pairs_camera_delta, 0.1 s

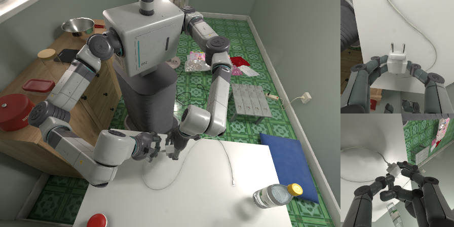R -46 129 606, 44 19 88, 30 -95 6, 0, tips 0 -14 140, 12 16 146, -12 -21 107. L 1 155 666, -33 59 74, 10 80 -59, 33, tips 0 25 145, 12 -25 146, -12 -25 146. Camera 697, 3 -59 -80

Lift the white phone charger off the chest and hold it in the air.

R: position x=+0 y=+0 z=+0 grip=+1 thumb thumb_x=+0 thumb_y=+0 thumb_z=+1 index index_x=+0 index_y=+0 index_z=+0 middle middle_x=+0 middle_y=+0 middle_z=-1 | L: position x=+2 y=-15 z=-22 rotation rx=-0.1 ry=-2.0 rz=+0.3 grip=-15 thumb thumb_x=+0 thumb_y=-28 thumb_z=-12 index index_x=+0 index_y=+22 index_z=-8 middle middle_x=+0 middle_y=+22 middle_z=-8
